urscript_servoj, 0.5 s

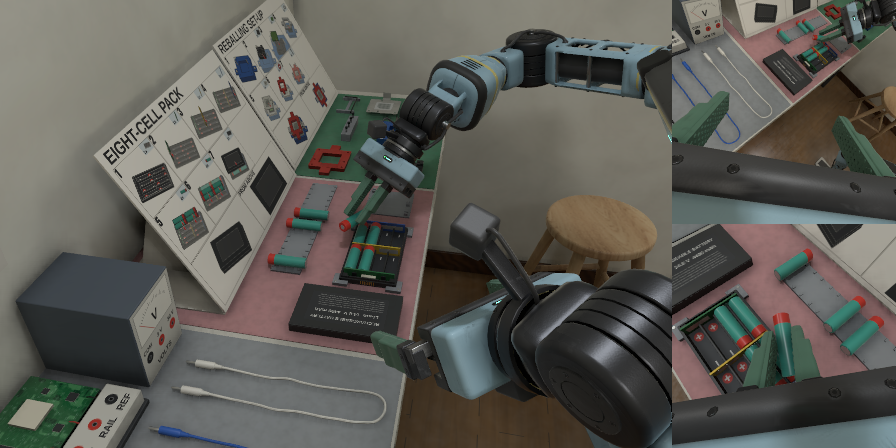R joints 112 43 -88 102 -111 42 1, 620 -97 60, 48 54 -69, 84 -51 19, 17. L joints 57 73 12 116 -67 80 -15, 460 350 272, 45 -67 -59, -79 -61 9, 110. Torso joints 320. Base. Camera 468 725 634, 18 -79 -58, -98 -21 -2
servoj([1.9574, 0.7521, -1.5285, 1.7866, -1.9335, 0.7301, 0.0250]) # right
rq_move(216) # right
servoj([0.9879, 1.2705, 0.2112, 2.0197, -1.1671, 1.4024, -0.2649]) # left
rq_move(0) # left
set_torso([0.320])
set_base([0.000, 0.000, 0.0000])

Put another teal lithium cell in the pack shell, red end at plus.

servoj([1.9611, 0.6895, -1.5301, 1.7685, -1.6499, 0.7385, -0.4745]) # right
rq_move(255) # right
